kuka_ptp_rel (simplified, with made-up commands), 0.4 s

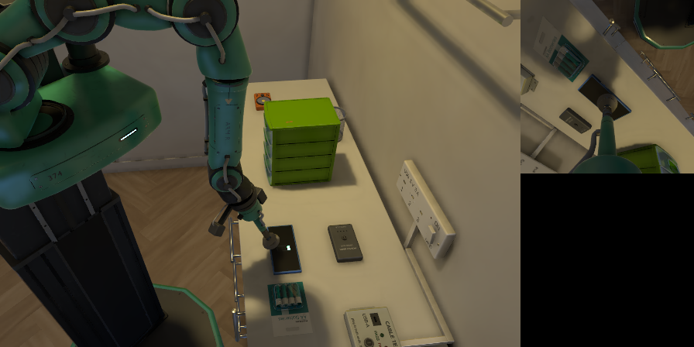R joints -49 59 25 101 0 -26 -45, 320 306 848, 23 27 -94, -97 -4 -25, 40. Torso joints 918. Camera 659 -143 1610, -46 56 -69, 77 63 -1

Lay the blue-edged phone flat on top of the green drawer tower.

PTP_REL {A1 -0.73, A2 5.88, A3 -3.64, A4 -8.54, A5 1.00, A6 9.89, A7 -0.56}
